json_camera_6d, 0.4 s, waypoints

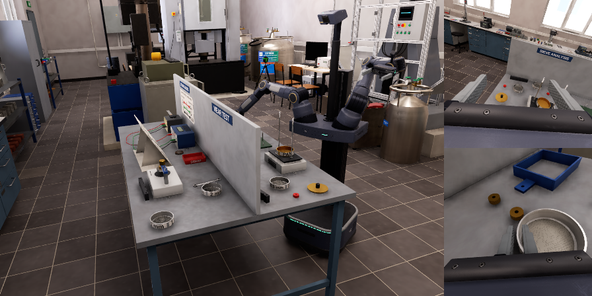R -28 -200 2802, -75 38 55, 44 -34 83, 14. L 829 -395 1784, -83 38 -40, -54 -39 75, 110. Base. Camera 848, -4 -93 -36
{"right": {"position": [-0.028, -0.200, 2.802], "rotation": [-0.502, -0.860, -0.091, 0.436, -0.343, 0.832], "gripper": 0.014}, "left": {"position": [0.829, -0.395, 1.784], "rotation": [-0.132, -0.836, -0.532, -0.535, -0.392, 0.748], "gripper": 0.110}, "base": [0.000, 0.000, 0.000]}

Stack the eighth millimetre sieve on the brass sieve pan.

{"right": {"position": [-0.028, -0.200, 2.802], "rotation": [-0.502, -0.860, -0.091, 0.436, -0.343, 0.832], "gripper": 0.000}, "left": {"position": [0.829, -0.395, 1.784], "rotation": [-0.132, -0.836, -0.533, -0.535, -0.393, 0.748], "gripper": 0.110}, "base": [0.000, 0.000, 0.000]}
